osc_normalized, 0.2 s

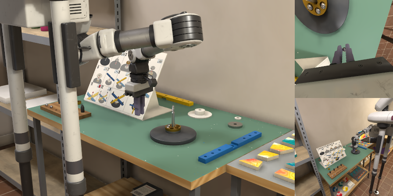R 534 26 86, 0 1 -100, -99 -13 0, 12. Base. Camera -483 -1117 603, 65 70 -29, 73 -68 -2

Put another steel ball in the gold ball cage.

[0.023, -0.331, 0.010, -0.008, 0.000, -0.053, 1.00, 0.000, 0.000, 0.000]
